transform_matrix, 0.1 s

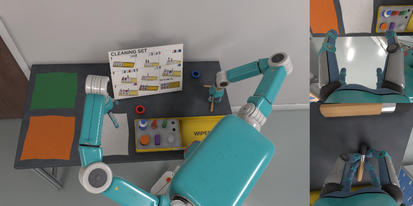R 264 -468 812, -1 0 -100, -99 17 1, 14, tips 0 -11 123, 20 0 123, 0 17 123, -14 0 123. L 491 175 1222, 0 0 -100, 0 -100 0, 126, tips 0 73 123, 73 0 123, 0 -73 123, -73 0 123. Base. Camera 87 436 2167, 27 -41 -87, -75 -66 8
right matrix: -0.171 -0.985 -0.008 0.264 -0.985 0.171 0.002 -0.468 -0.001 0.008 -1.000 0.812; gripper: 0.014; thumb: 0.000 -0.011 0.123; index: 0.020 0.000 0.123; middle: 0.000 0.017 0.123; ring: -0.014 0.000 0.123
left matrix: 1.000 0.000 -0.001 0.491 0.000 -1.000 0.000 0.175 -0.001 0.000 -1.000 1.222; gripper: 0.126; thumb: 0.000 0.073 0.123; index: 0.073 0.000 0.123; middle: 0.000 -0.073 0.123; ring: -0.073 0.000 0.123
base: 0.000 0.000 0.000

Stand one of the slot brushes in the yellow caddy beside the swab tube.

right matrix: -0.173 -0.985 -0.009 0.264 -0.985 0.173 0.011 -0.466 -0.010 0.011 -1.000 0.809; gripper: 0.000; thumb: 0.000 0.005 0.113; index: -0.005 0.000 0.109; middle: 0.000 -0.009 0.108; ring: 0.009 0.000 0.108
left matrix: 1.000 0.000 -0.001 0.491 0.000 -1.000 0.000 0.174 -0.001 0.000 -1.000 1.222
